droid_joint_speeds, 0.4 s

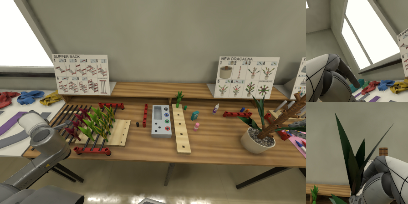R joints 27 112 -62 102 -130 -41 -101, 503 -461 330, 41 67 -61, 85 -3 53, 0, tips 17 39 133, 18 61 135, 7 48 68, -11 46 61. L joints -29 50 1 130 -38 -89 98, 353 637 261, 34 64 -68, -15 -68 -72, 14, tips 15 -29 134, 17 -72 135, 7 -47 80, -11 -44 71. Torso joints 750. Base. Camera 133 18 714, 71 16 -69, 22 -98 0

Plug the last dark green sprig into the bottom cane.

[-0.16, -0.45, -0.07, -0.67, -0.07, -0.48, -0.34, 1.00, 0.000, 0.000, 0.000, 0.000, 0.000, 0.000, 0.000, 0.000, 0.000, 0.000, 0.000, 0.000, 0.00, 0.00, 0.00, 0.00, 0.00, 0.00, 0.00, 0.86, 0.000, 0.000, 0.000, 0.000, 0.000, 0.000, 0.000, 0.000, 0.000, 0.000, 0.000, 0.000, 0.000, 0.000, 0.000, 0.000]
